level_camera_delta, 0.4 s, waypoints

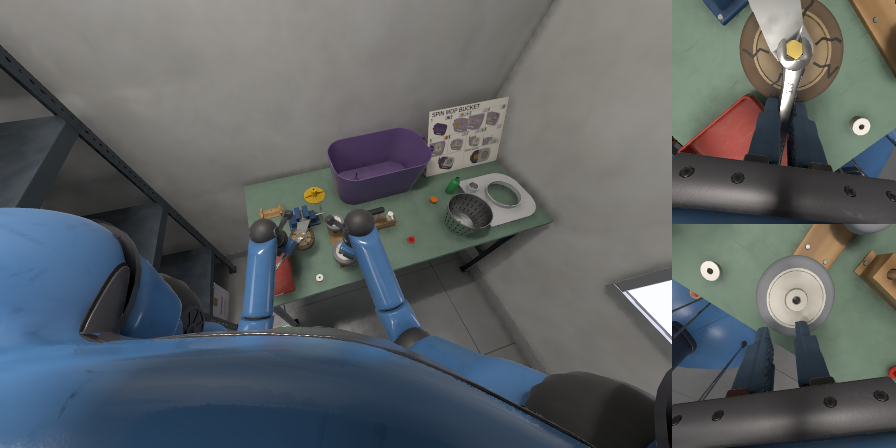R 45 699 321, -5 99 12, 44 -9 89, 24. L -163 745 356, 15 96 25, 85 1 -53, 14. Base. Camera 853, 0 85 52, 100 0 0

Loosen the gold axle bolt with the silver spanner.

R500500500 L509499495500483499486 B500500500
